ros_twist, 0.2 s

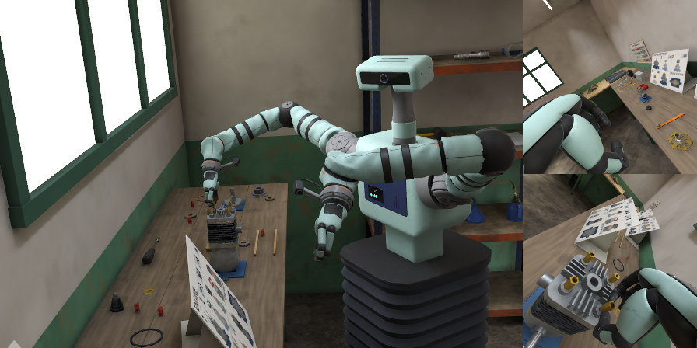R 387 -520 225, 0 -1 -100, 65 76 -1, 7, tips 14 25 90, 15 53 92, 6 37 56. L 549 403 413, 41 11 -91, -44 -85 -30, 13, tips 14 -21 91, 14 -57 91, 6 -36 62. Base. Camera 1076 1280 886, -42 -86 -28, -89 45 -7

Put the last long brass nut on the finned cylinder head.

right_twist: {linear: {x: -0.001, y: 0.002, z: 0.002}, angular: {x: 0.01, y: 0.01, z: 1.89}}
right_gripper: {position: 0.013}
right_thumb: {thumb_x: 0.000, thumb_y: 0.001, thumb_z: -0.006}
right_index: {index_x: 0.000, index_y: 0.008, index_z: -0.001}
right_middle: {middle_x: -0.005, middle_y: 0.000, middle_z: 0.020}
left_twist: {linear: {x: 0.000, y: 0.000, z: 0.000}, angular: {x: 0.00, y: 0.00, z: 0.00}}
left_gripper: {position: 0.013}
left_thumb: {thumb_x: 0.000, thumb_y: 0.000, thumb_z: 0.000}
left_index: {index_x: 0.000, index_y: 0.000, index_z: 0.000}
left_middle: {middle_x: 0.000, middle_y: 0.000, middle_z: 0.000}
cmd_vel: {linear: {x: 0.000, y: 0.000}, angular: {z: 0.00}}
